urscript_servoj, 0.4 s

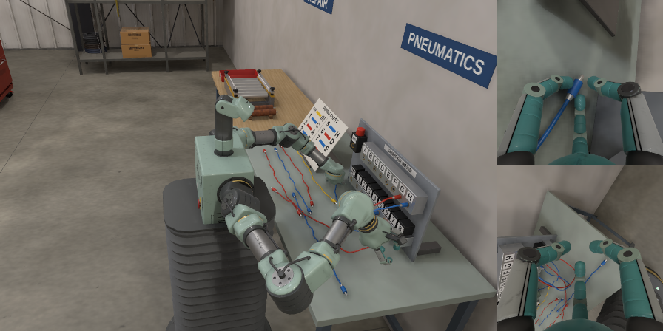R joints 145 85 -119 124 -124 95 10, 450 -432 328, 61 0 -79, -79 0 -61, 32, tips 0 -24 146, 21 12 147, -20 12 147. L joints 83 26 -122 61 -157 81 94, 696 394 22, 44 63 -63, 37 52 77, 25, tips 0 21 146, 17 -10 146, -18 -10 146. Torso joints 406. Base. Camera -152 -1137 1112, 20 83 -52, 98 -21 4
servoj([2.5310, 1.4880, -2.0791, 2.1624, -2.1654, 1.6507, 0.1809]) # right
rq_move(198) # right
set_thumb([0.000, -0.024, 0.146]) # right
set_index([0.021, 0.012, 0.147]) # right
set_middle([-0.020, 0.012, 0.147]) # right
servoj([1.4511, 0.4468, -2.1361, 1.0723, -2.7384, 1.4121, 1.6343]) # left
rq_move(211) # left
set_thumb([0.000, 0.021, 0.146]) # left
set_index([0.017, -0.010, 0.146]) # left
set_middle([-0.018, -0.010, 0.146]) # left
set_torso([0.406])
set_base([0.000, 0.000, 0.0000])

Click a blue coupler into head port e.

rq_move(199) # right
set_thumb([0.000, -0.024, 0.147]) # right
servoj([1.4391, 0.4432, -2.1343, 1.0623, -2.7419, 1.4049, 1.6408]) # left
rq_move(249) # left
set_thumb([0.000, 0.011, 0.143]) # left
set_index([0.005, -0.003, 0.140]) # left
set_middle([-0.006, -0.003, 0.141]) # left
set_base([0.000, 0.000, -0.0001])
